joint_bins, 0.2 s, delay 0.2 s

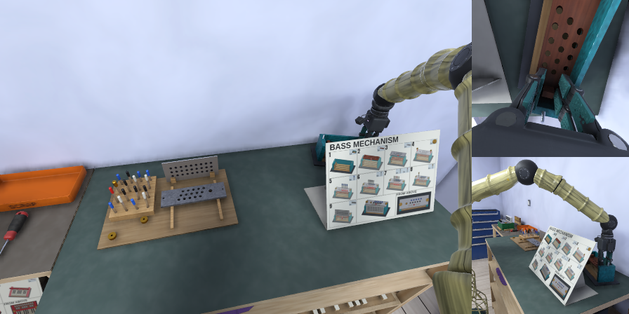R joints 118 30 -3 59 -15 -57 -97, 868 -647 90, -2 -1 -100, 97 -23 -1, 27. Torso joints 687. Base. Head -5 41. Camera 134 -9 694, 75 -7 -65, -9 -100 0

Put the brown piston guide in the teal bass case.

128 128 128 128 128 128 128 69 128 128 128 128 128 128
